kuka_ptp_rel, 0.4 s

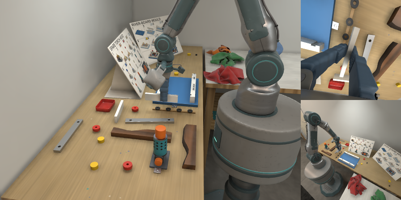R joints 10 18 134 2 27 -9, 401 -58 80, 0 2 -100, 4 100 2, 11. Torso joints 165. Base. Camera 335 913 598, 11 -87 -48, -99 -13 0

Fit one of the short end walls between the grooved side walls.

PTP_REL {A1 13.55, A2 -2.57, A3 2.95, A4 -0.26, A5 -0.08, A6 -12.87}
GRIP(0.3)
